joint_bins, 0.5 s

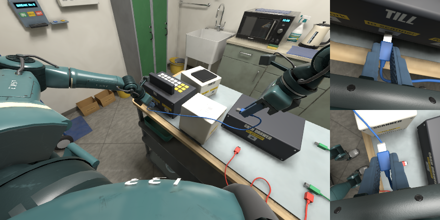R joints 106 34 -99 100 -74 66 -10, 475 -48 254, 11 35 -93, 96 -27 1, 17. L joints 87 70 -114 97 -107 35 23, 521 372 58, 49 -13 -86, -26 -97 0, 17. Torso joints 479. Base. Head 30 45. Camera 100 40 540, 61 35 -71, 50 -87 0

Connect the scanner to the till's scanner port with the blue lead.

128 128 128 128 128 128 128 17 127 124 129 124 129 128 128 20 128 128 128 128 128 128
